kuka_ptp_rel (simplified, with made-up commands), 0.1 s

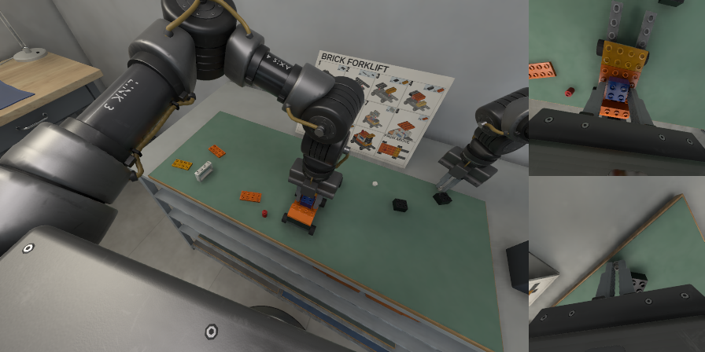R joints 93 19 -132 38 -64 34 -26, 678 -377 36, 0 1 -100, -62 -78 0, 8. L joints 104 1 -110 104 -67 9 4, 448 16 94, 0 0 -100, -15 -99 0, 38. Torso joints 774. Base. Head 19 52. Camera 121 25 584, 59 20 -78, 33 -94 0

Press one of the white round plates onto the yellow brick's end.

R: PTP_REL {A1 1.31, A2 0.68, A3 0.95, A4 2.05, A5 -1.01, A6 -1.03, A7 0.40}
R: GRIP(0.0)
L: PTP_REL {A1 0.99, A2 0.61, A3 0.71, A4 0.80, A5 -0.46, A6 0.82, A7 0.25}
